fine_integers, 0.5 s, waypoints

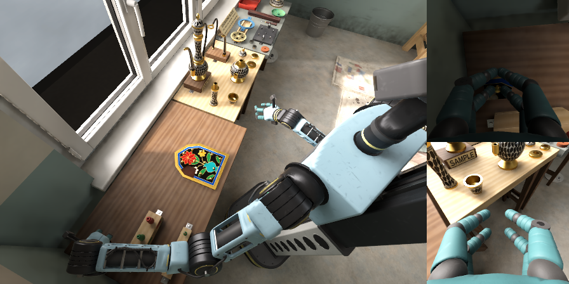R 451 -168 69, 77 -15 -62, -20 -98 -1, 23, tips 19 -20 131, 19 20 131, -19 20 131, -19 -20 131. L 342 718 68, 32 15 -93, 42 -91 0, 0, tips 19 6 130, 19 -7 130, -19 -12 132, -19 12 132. Base. Camera 99 456 869, 37 -34 -87, -60 -80 6
45076,-16752,6891,27430,-2878,13390,2335,1858,-1967,13107,1857,1987,13127,-1857,1988,13127,-1857,-1958,13057,34217,71772,6832,-29468,-6449,-5427,0,1858,598,13043,1857,-715,13040,-1857,-1226,13162,-1857,1169,13166,0,0,0

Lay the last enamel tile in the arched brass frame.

45072,-16778,6886,27441,-2885,13393,2343,1858,-2016,13107,1857,1919,13130,-1857,2012,13124,-1857,-1968,13051,38790,61304,8926,-25286,-14669,-4610,0,1858,391,12949,1857,-339,12905,-1857,-546,12930,-1857,532,12952,-3,4,1
